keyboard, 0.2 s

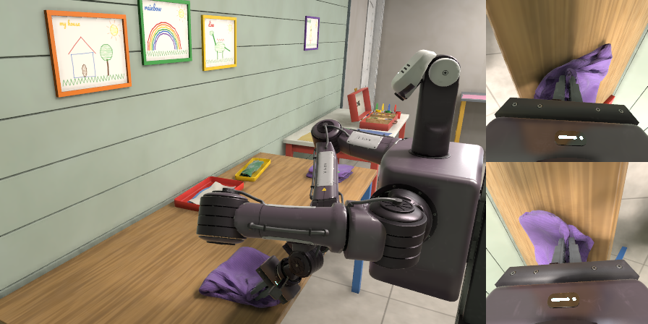R 116 674 1029, -60 74 30, 64 67 -38, 8. L 42 674 918, -54 74 39, -64 -67 38, 7. Base. Camera 1486, 0 31 95, 100 0 0

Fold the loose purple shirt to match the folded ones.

R> d4 f1 s3 x1 L> d5 f1 s3 x3
